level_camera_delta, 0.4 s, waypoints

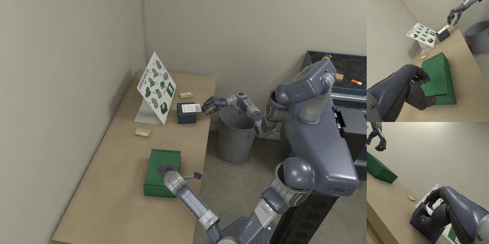R 161 1157 1355, -76 62 -18, -58 -78 -24, 29, tips 15 24 124, 23 69 125, 6 69 125, -10 40 66, -21 39 59. L -35 1103 816, -5 98 20, 26 21 -94, 42, tips 15 -18 124, 21 -75 125, 4 -75 125, -13 -76 121, -28 -78 109. Base. Camera 1241, 1 68 74, 100 -2 0

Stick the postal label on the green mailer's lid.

R520505556487521519501t500500500i500500500m500500500r500500500l500500501 L500500500500500500501t500500500i500501500m500501500r500500500l500500500 B500500500
